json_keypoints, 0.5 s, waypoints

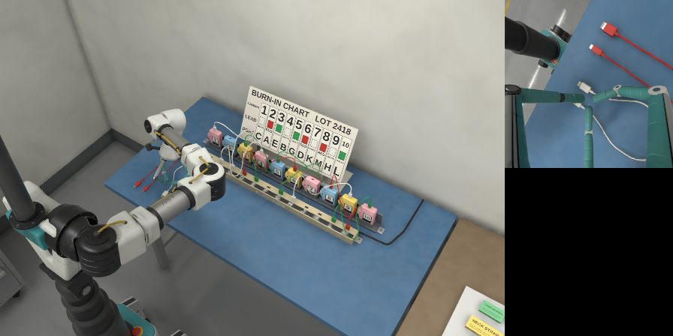R 503 57 803, -34 -2 -94, 94 4 -34, 17, tips 0 -15 167, 13 7 167, -13 7 167. Base. Camera -272 -955 2300, 52 40 -75, 57 -82 -4
{"arm": {"points": [543.6, 58.7, 915.6, 485.5, 55.9, 809.0, 519.8, 57.5, 796.5], "thumb": [0.0, -14.5, 167.5], "index": [12.9, 7.4, 167.2], "middle": [-12.7, 7.1, 167.5]}, "base": [0.0, 0.0, 0.000]}

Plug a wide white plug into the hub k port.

{"arm": {"points": [542.7, 58.6, 915.9, 482.8, 56.0, 809.8, 522.7, 57.8, 795.7], "thumb": [0.0, -25.5, 173.4], "index": [13.2, 7.2, 167.5], "middle": [-12.8, 7.6, 167.6]}, "base": [0.0, 0.1, 0.000]}
